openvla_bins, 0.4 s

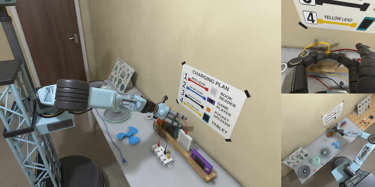R 222 146 1160, 74 30 61, 48 41 -78, 5, tips 0 -17 158, 30 94 176, 0 12 162, -30 94 176. Base. Camera 940, 2 -86 -52

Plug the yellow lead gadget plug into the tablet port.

128 131 130 128 128 128 0 128 128 128 128 128 128 128 128 128 128 128 128 128 128 128
